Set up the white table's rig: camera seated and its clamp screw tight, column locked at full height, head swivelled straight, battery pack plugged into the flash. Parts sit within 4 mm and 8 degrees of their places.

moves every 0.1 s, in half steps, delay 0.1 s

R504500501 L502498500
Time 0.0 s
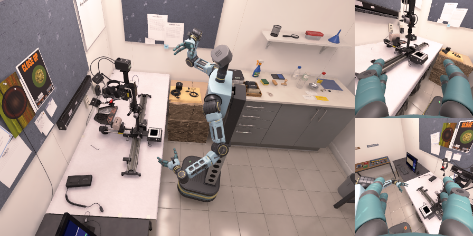C543 R523664591457534416413507548112t519434631i519566631m481566631r481434631e550715668 L507803474453519586585483550112t519566631i519434631m481434631r481566631e593765466

E510498
E535494
E569488
E598484
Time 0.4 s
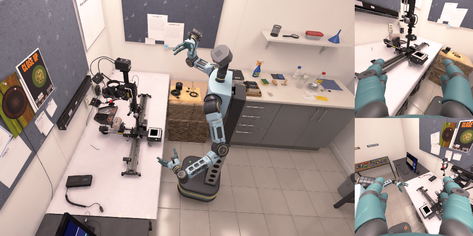C543 R523665591457534417413507548112t519434631i519566631m481566631r481434631e550715668 L507803474453519586585483550112t519566631i519434631m481434631r481566631e593765466

E611481
E604483
E577487
hold
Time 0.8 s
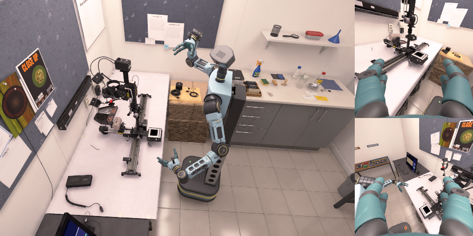C543 R523665591457534417413507548112t519434631i519566631m481566631r481434631e550715668 L507803474453519586585483550112t519566631i519434631m481434631r481566631e593765466

hold
hold
hold
hold
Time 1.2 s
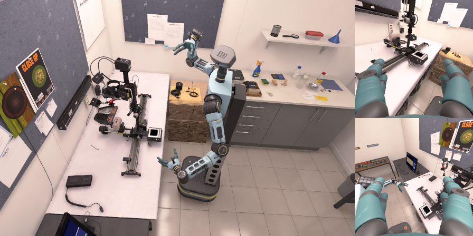C543 R523665591457534417413507548112t519434631i519566631m481566631r481434631e550715668 L507803474453519586585483550112t519566631i519434631m481434631r481566631e593765466

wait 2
Lt500502499i500498499m500498499r500502499
Lt500509496i500491496m500491496r500509496
Lt500519489i500481489m500481489r500519489
Lt500524484i500476484m500476484r500524484
Lt500520486i500479485m500479485r500521485
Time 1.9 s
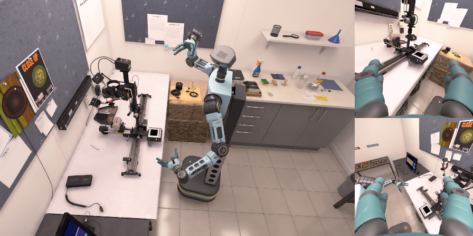C543 R523665591457534417413507548112t519434631i519566631m481566631r481434631e550715668 L507803474453519586585483550112t519583622i519419623m481419623r481581623e593765466

hold
hold
hold
hold
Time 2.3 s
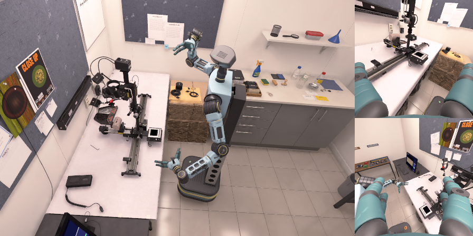C543 R523665591457534417413507548112t519434631i519566631m481566631r481434631e550715668 L507803474453519586585483550112t519594613i519406613m481406613r481594613e593765466

L500502508
L493512541504498499500e506506511
L478524600510494496500e511514528
L465530675520490494500e521522550
L460518739530486493500e528528568
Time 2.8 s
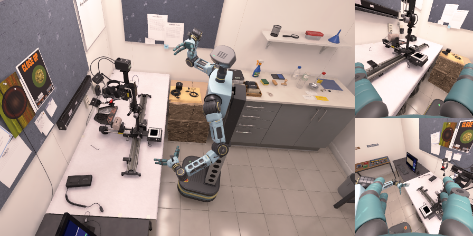C543 R523665591457534417413507548112t519434631i519566631m481566631r481434631e551715668 L503806487451515586583479551112t519594613i519406613m481406613r481594613e594767470

L464490774538482490500e532528578
R504498504 L477460767542482489500e532522578
L487442721538482490500e528516565
L496448647528488495500e520508545
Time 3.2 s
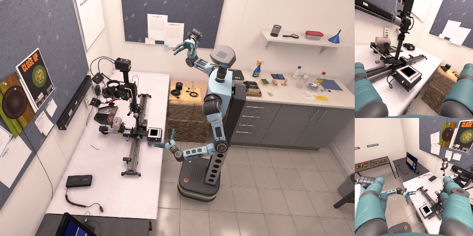C543 R523664592457534417413507548112t519434631i519566631m481566631r481434631e550715668 L498802529443500582576463553112t519594613i519406613m481406613r481594613e599771482

L501466575517494497500
L503484528
hold
hold
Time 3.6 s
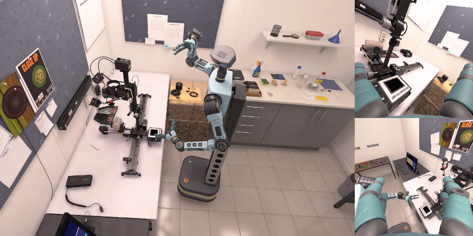C543 R524664591457534416413507548112t519434631i519566631m481566631r481434631e550715668 L497798539441495580574458552112t519594613i519406613m481406613r481594613e600772485

L500498500500500500500
hold
L503500500 B501499496
B504497487
L503500500 B508495474
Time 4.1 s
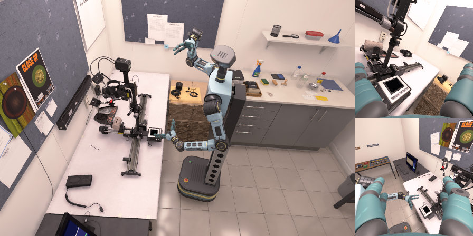C543 R524664592456534417413507549112t519434631i519566631m481566631r481434631e552715669 L497798540441495581575458552112t519594613i519406613m481406613r481594613e599772486

B513492461
B516489450
B519486440
B522485432
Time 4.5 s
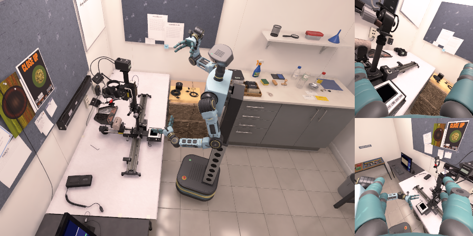C543 R524664606446534423419507559112t519434631i519566631m481566631r481434631e562715681 L491798558452495587580458542112t519594613i519406613m481406613r481594613e584772493

B524483426
B524482423
B524482421
B524483422
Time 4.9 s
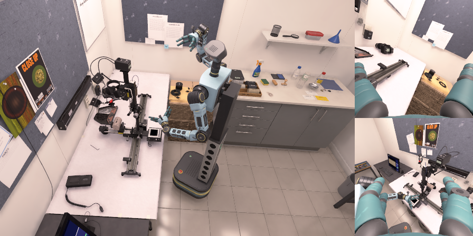C543 R528665632431534436434507575112t519434631i519566631m481566631r481434631e583715696 L486798592472495596588458524112t519594613i519406613m481406613r481594613e562772508

B523484426
B521485433
B519486440
B516489450
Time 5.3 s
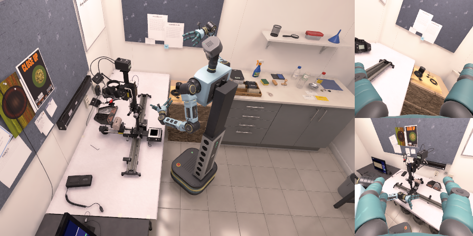C543 R538665655419534452451507587112t519434631i519566631m481566631r481434631e604715706 L489798625492495600591458505112t519594613i519406613m481406613r481594613e546772526

B512492461
B508495474
B504497487
B503499492
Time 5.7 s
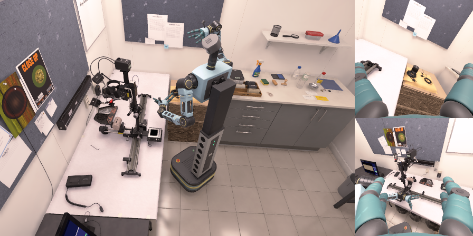C543 R546664666414534461461507592112t519434631i519566631m481566631r481434631e614715709 L493798641503495600591458496112t519594613i519406613m481406613r481594613e540771534

B508501486
B515502474
B523502460
B529502449
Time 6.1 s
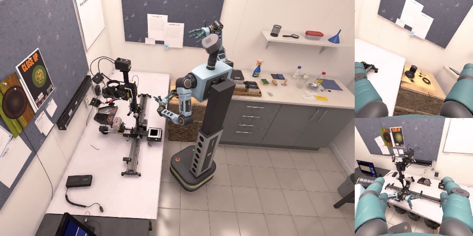C543 R547664669412534466466506594112t519434631i519566631m481566631r481434631e618715711 L493798647508495600590458490112t519594613i519406613m481406613r481594613e532772542

B535502439
B539502431
B542502425
B543503422
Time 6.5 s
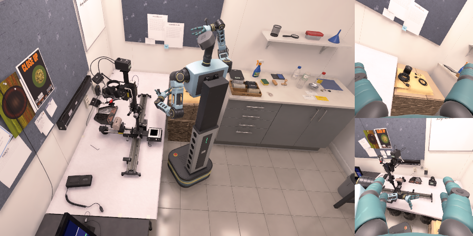C543 R552664688408534482484507598112t519434631i519566631m481566631r481434631e631715715 L495798676526495596587458474112t519594613i519406613m481406613r481594613e514772566

B544503421
B543502423
B541502427
B538502432
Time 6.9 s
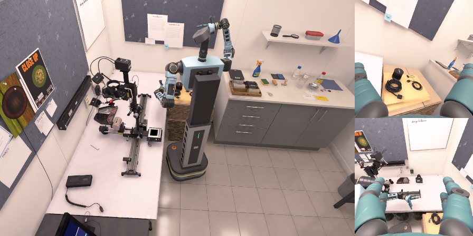C543 R563664708406534504506507600112t519434631i519566631m481566631r481434631e646715715 L505798709548495588579458455112t519594613i519406613m481406613r481594613e498772597

B534502440
B528502450
B521502461
B515501474
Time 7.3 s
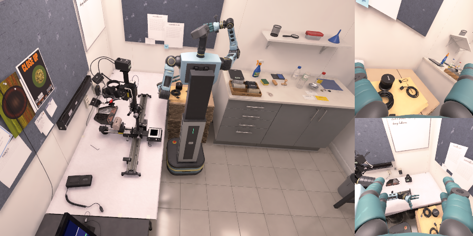C543 R575665720408534519523507597112t519434631i519566631m481566631r481434631e656715714 L517798731562495579570458443112t519594613i519406613m481406613r481594613e492771619

B507501487
hold
hold
hold
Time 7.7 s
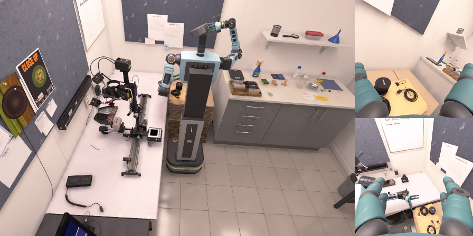C543 R577664722409534522526507596112t519434631i519566631m481566631r481434631e658715714 L520798735564495576568458440112t519594613i519406613m481406613r481594613e492771622

hold
hold
L499500503
L484500512497492499500
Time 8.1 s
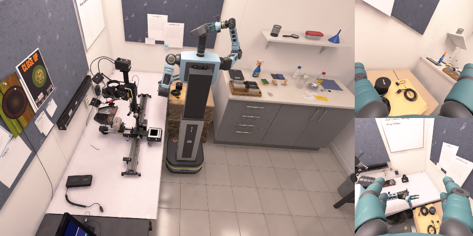C543 R577664722409534522526507596112t519434631i519566631m481566631r481434631e657715714 L520798735564495577568458440112t519594613i519406613m481406613r481594613e492772623

L451504534491478496500
L401506569483456491500
L343508599475432482500
L279504614472408473500
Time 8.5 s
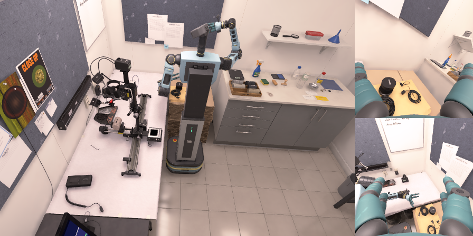C543 R577664722409534523526506596112t519434631i519566631m481566631r481434631e658715714 L510799743552498585575453453112t519594613i519406613m481406613r481594613e492773626

L221498607474384457500
L176490574481366441500
L151486521494350429500
L153490459508342420500e522520583
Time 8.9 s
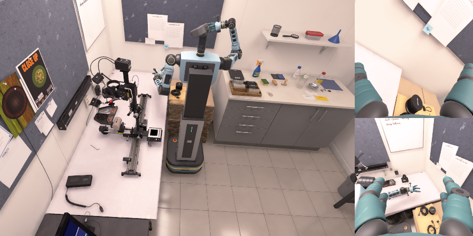C543 R577664722409534522526507596112t519434631i519566631m481566631r481434631e658715714 L463799760492506600571431510112t519594613i519406613m481406613r481594613e492777637

L185500400522338417500e527518587
L236512356535340418500e525514585
L297526330542348426500e524510583
L362538329542364438500e523506577
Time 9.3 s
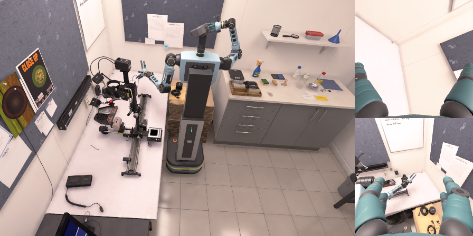C543 R577664722409534523526507596112t519434631i519566631m481566631r481434631e658715714 L410799745422518560507407537112t519594613i519406613m481406613r481594613e495779649

L416542345537384450500e520502568
L456536377529408464500e514498555
L482528415519436477500e508498540
L494516452509462488500
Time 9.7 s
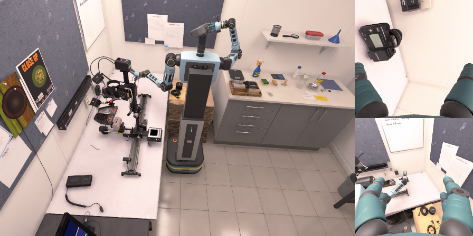C543 R577664722409534522526507596112t519434631i519566631m481566631r481434631e658715714 L395806720407536511465407507112t519594613i519406613m481406613r481594613e498780658

hold
hold
hold
hold
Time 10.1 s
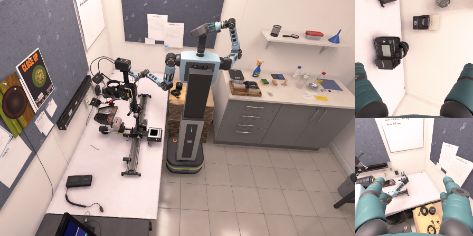C543 R577664722409534522526507596112t519434631i519566631m481566631r481434631e658715714 L395808716408539501461408501112t519594613i519406613m481406613r481594613e498780660

hold
hold
L501498497
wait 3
R501506497e500508500 L501504497e500506500
R501518497e500520500 L501518497e500520500
R501538497e500538500 L501536497e500538500
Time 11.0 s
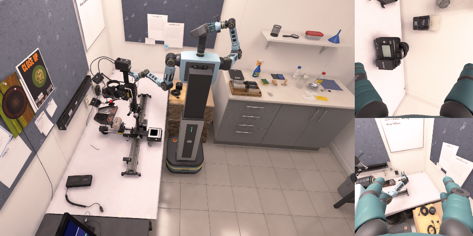C543 R577665722409534522526507596112t519434631i519566631m481566631r481434631e658716714 L395809716408539501461408501112t519594613i519406613m481406613r481594613e498780660

R501554497e502554499 L501554497e500550500
R501564497e503564498 L502564499e498554501
R502564496e503564498 L502564499e498554501
R502556496e500558500 L501556497e500554500
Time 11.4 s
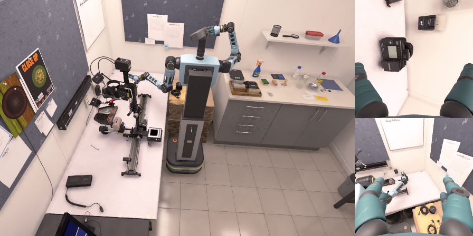C543 R577675722409534522526507596112t519434631i519566631m481566631r481434631e658726713 L395819716408539501461408501112t519594613i519406613m481406613r481594613e498789660

R502554496e500556500 L501552497e500554500
R500552496e498554501 L501552497e500554500
R500552496e500554500 L499552498e501554502
R501546497e497548502 L499544498e501554502
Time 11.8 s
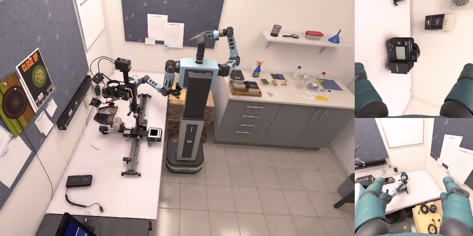C543 R577684722409534522526507596112t519434631i519566631m481566631r481434631e658735713 L395828715408539501461408501112t519594613i519406613m481406613r481594613e498798659

R501530497e495534503 L499528498e500544500
L502512499
hold
hold
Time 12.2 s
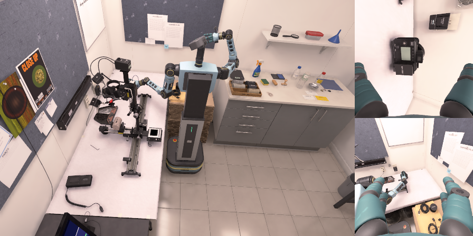C543 R577688722409534522526507596112t519434631i519566631m481566631r481434631e657739714 L395831716408539501461408501112t519594613i519406613m481406613r481594613e498803659

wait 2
Lt500499501i500501501m500501501r500499501
L499502498
L496504498t500497502
L492506498t500494505i500509508m500509508r500491508
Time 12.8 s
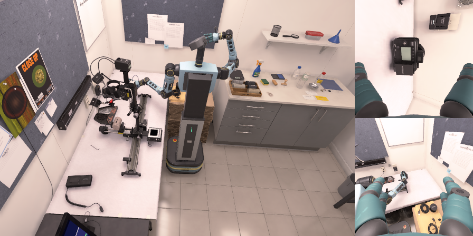C543 R577688722409534522526507596112t519434631i519566631m481566631r481434631e657739714 L395832716408539501461408501112t519593614i519406614m481406614r481594614e498803659

L489510497t500496502i500505503m500505503r500495503
L485514498t500496502
L483516499t500496502i500507503m500507503r500493503
L481518500t500494503i500505502m500505502r500495502
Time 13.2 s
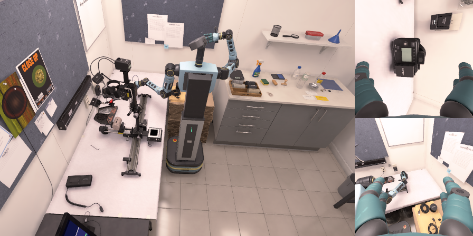C543 R577688722409534522526507596112t519434631i519566631m481566631r481434631e657739714 L392834715408539501461408501112t519586619i519413618m481413618r481587618e496803660

L481518500502500499500t500494503i500506503m500506503r500494503
L480516498t500495504i500505504m500505504r500495504
L480518498t500494504i500506504m500506504r500494504
L480518498
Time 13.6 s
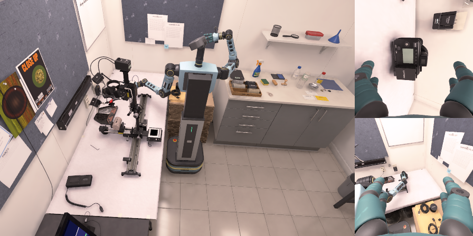C543 R577688722409534522526507596112t519434631i519566631m481566631r481434631e657739714 L389837716408539501461408500112t519580623i519420623m481420623r481580623e493803662

L480518498t500493504i500506504m500506504r500494504
L483516499i500505503m500505503r500495503
L486514499t500496503i500504503m500504503r500496503
L489510497t500496503i500504503m500504503r500496503
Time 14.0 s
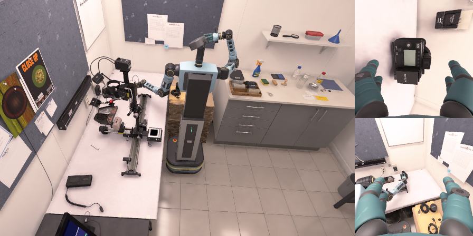C543 R577688722409534522526507596112t519434631i519566631m481566631r481434631e657739714 L386840716408539501461408500112t519573627i519426627m481426627r481574627e490802663

L492506498t500490504i500516506m500516506r500484506
Lt500498501i500503501m500503501r500497501
hold
Li500495498m500495498r500505498
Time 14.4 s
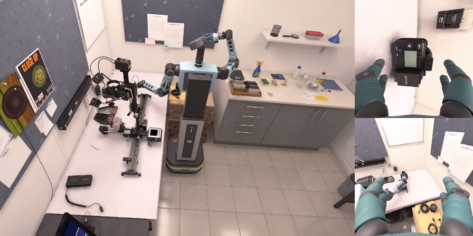C543 R577688722409534522526507596112t519434631i519566631m481566631r481434631e657739714 L385841716408539501461408500112t519569629i519433630m481433630r481567630e489802663

hold
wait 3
L496502498
L486504497
L472510496
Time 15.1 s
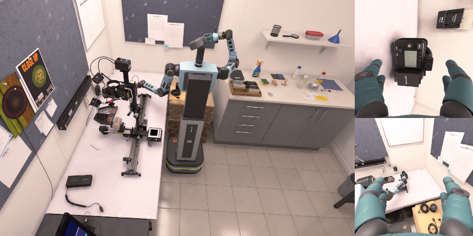C543 R577688722409534522526507596112t519434631i519566631m481566631r481434631e657739714 L384841716408539501461408500112t519570629i519430629m481430629r481570629e488801664

L460514496
L456518496
L453518496
L460514496
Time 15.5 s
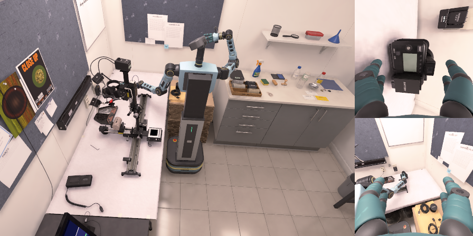C543 R577688722409534522526507596112t519434631i519566631m481566631r481434631e657739714 L378844715408539501461408500112t519570629i519430629m481430629r481570629e482799666

L466510497
L473506498
L478502499
L485500498
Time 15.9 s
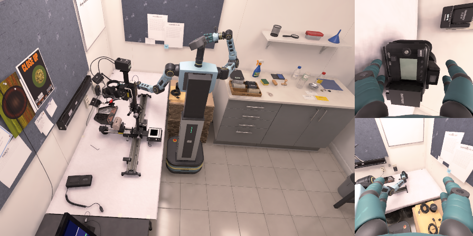C543 R577688722409534522526507596112t519434631i519566631m481566631r481434631e657739714 L372846715408539501461408500112t519570629i519430629m481430629r481570629e477797669

L490502499
L495502499t500492503i500511504m500511504r500489504
L499504498t500481505i500528507m500528507r500472507
L501504497t500467506i500550505m500550505r500451505
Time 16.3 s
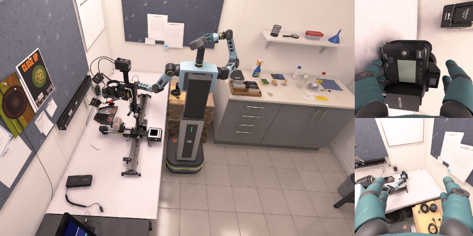C543 R577688722409534522526507596112t519434631i519566631m481566631r481434631e657739714 L371846715408540501460408500112t519566630i519433630m481433630r481566630e476796670

L502500499t500501500i500502501m500502501r500501500
L503500498
L503500498
Lr500496501
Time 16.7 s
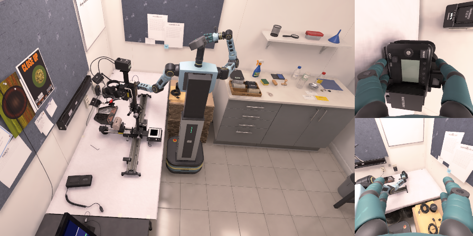C543 R576688722409534522526507596112t519434631i519566631m481566631r481434631e657739714 L371847715408540501460408500107t519560633i519437631m481437631r481567630e476796670

Li500499499
L503502498r500495501
Lt500496499r500496501
Li500499500m500499500r500497502
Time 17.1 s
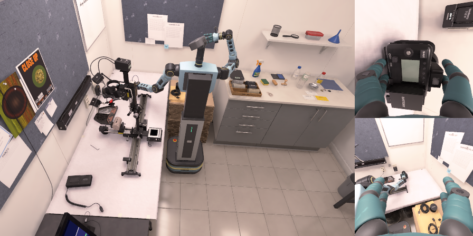C543 R577688722409534522526507596112t519434631i519566631m481566631r481434631e657739714 L371847715408540501460408500110t519563631i519437631m481437631r481566630e476796670

Lt500496499r500498501
Lt500497501i500507502m500505501r500490503
Lt500483503i500530504m500529504r500467505
Lt500466502i500555498m500555499r500441500
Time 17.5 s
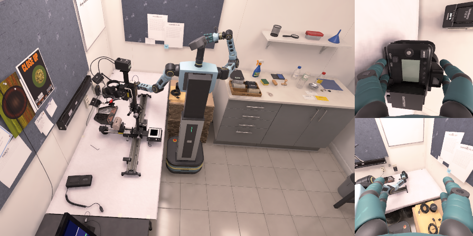C543 R577688722409534522526507596112t519434631i519566631m481566631r481434631e657739714 L371847715408540501460408500099t519555632i519440632m481439632r481567630e476796670

Lt500456496i500570487m500571489r500425491
Lt500471496i500563490m500563491r500429495
L501496497499502503500t500517497i500500498m500501498r500488502
Lt500521496r500486502
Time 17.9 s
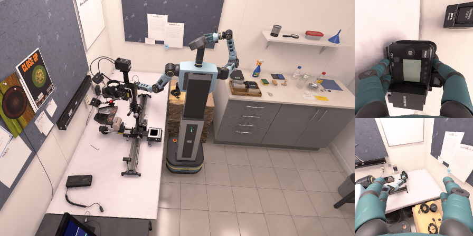C543 R577688722409534522526507596112t519434631i519566631m481566631r481434631e657739714 L371848715408540501460408500084t519543633i519442633m481442633r481567629e476796669

Lt500492498i500522502m500522502r500469506
Lt500464495i500552498m500552499r500442502
Lt500448488i500573485m500573486r500422490
Lt500461489i500571485m500571486r500422490
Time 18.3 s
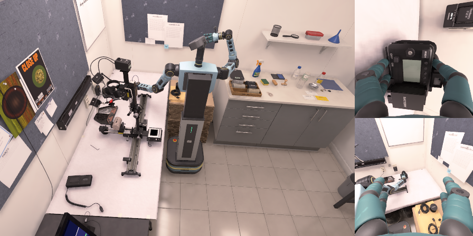C543 R576688722409534522526507596112t519434631i519566631m481566631r481434631e657739714 L371848715408540502460408500083t519541631i519442631m481441632r481566629e476796669

Lt500469493i500562491m500562492r500432496
Lt500476496i500552497m500551498r500443501
Li500555495m500555496r500442500
Lt500465491i500570486m500570487r500426492
Lt500463490i500572484m500573485r500423490
Li500573483m500573484r500423489
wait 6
R503492498e500494500 L502490499e496492500
R503480498e500482500 L502478499e496480500
R502466496e500466500 L502462499e497464499
